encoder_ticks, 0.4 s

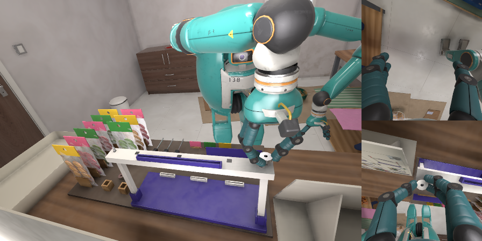R joints 107 22 -75 27 93 -96 121, 634 -96 1022, 0 -1 -100, -5 -100 1, 14, tips 0 -17 145, 12 12 146, -12 16 147. L joints 26 75 -91 116 -161 42 -6, 117 364 589, 0 0 -100, -1 -100 0, 126, tips 0 75 145, 12 -74 147, -12 -74 147. Torso joints 472. Base. Camera 909 -218 1298, -85 -10 -52, -1 98 -18
3265,2300,1198,2360,3111,957,3420,14,0,-17,145,12,12,146,-12,16,147,2341,2906,1008,3372,211,2526,1974,126,0,75,145,12,-74,147,-12,-74,147,472,0,0,2048

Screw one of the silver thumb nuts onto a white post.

3271,2294,1160,2341,3150,965,3845,0,0,0,138,12,1,142,-12,0,141,2340,2904,1007,3369,213,2525,1973,126,0,75,145,12,-74,147,-12,-74,147,473,0,0,2048
